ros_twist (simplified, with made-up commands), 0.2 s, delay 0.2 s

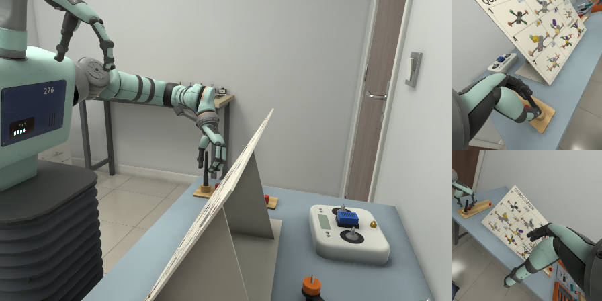R 358 -112 357, -8 0 -100, 100 0 -8, 81, tips 13 -10 103, 18 89 104, 3 90 105. L 497 162 77, -16 -34 -93, -90 43 0, 28, tips 12 -19 104, 20 -59 105, 5 -60 105. Base. Camera 750 -627 402, -24 92 -32, 96 26 4

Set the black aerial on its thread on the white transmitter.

right_twist: {linear: {x: 0.000, y: 0.000, z: 0.000}, angular: {x: 0.00, y: 0.00, z: 0.00}}
right_gripper: {position: 0.081}
right_thumb: {thumb_x: 0.000, thumb_y: 0.000, thumb_z: 0.000}
right_index: {index_x: 0.000, index_y: 0.000, index_z: 0.000}
right_middle: {middle_x: 0.000, middle_y: 0.000, middle_z: 0.000}
left_twist: {linear: {x: -0.002, y: 0.000, z: -0.056}, angular: {x: 0.00, y: 0.00, z: 0.00}}
left_gripper: {position: 0.028}
left_thumb: {thumb_x: 0.000, thumb_y: 0.000, thumb_z: 0.000}
left_index: {index_x: 0.000, index_y: 0.000, index_z: 0.000}
left_middle: {middle_x: 0.000, middle_y: 0.000, middle_z: 0.000}
cmd_vel: {linear: {x: 0.000, y: 0.000}, angular: {z: 0.00}}
